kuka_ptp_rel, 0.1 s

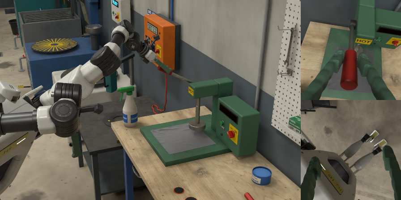R joints 169 8 -138 67 84 89 66, 475 -17 1382, -34 41 -85, 67 -53 -52, 124. L joints 158 15 71 83 78 -5 27, 469 851 1331, 51 51 -69, 70 -71 -1, 27. Torso joints 428. Camera 1227 -984 2064, -38 82 -42, 91 42 -1

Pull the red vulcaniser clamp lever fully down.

R: PTP_REL {A1 0.08, A2 -0.05, A3 -0.36, A4 0.06, A5 0.32, A6 -0.25, A7 0.03}
L: PTP_REL {A1 -0.50, A2 -0.77, A3 1.55, A4 4.17, A5 -1.18, A6 -1.02, A7 -3.17}
L: GRIP(18.7)
